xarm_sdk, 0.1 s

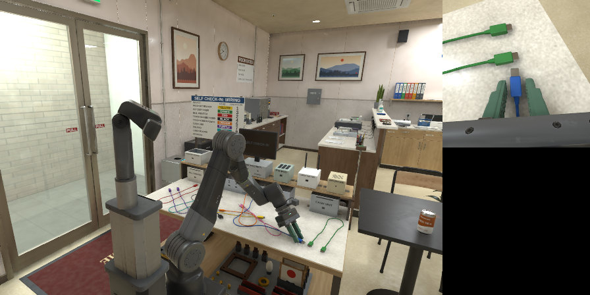R 439 -330 16, -19 -61 -77, -96 29 0, 26. Base. Camera -555 -516 656, 83 50 -24, 51 -86 2
arm.set_servo_cartesian([439.0, -330.1, 15.7, 179.7, -40.0, -106.6])
arm.set_gripper_position(198)
base.move(0.0, 0.0, 0.0)

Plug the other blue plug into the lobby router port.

arm.set_servo_cartesian([439.0, -330.7, 14.9, 179.6, -39.9, -106.5])
arm.set_gripper_position(0)
base.move(0.1, 0.0, 0.0)
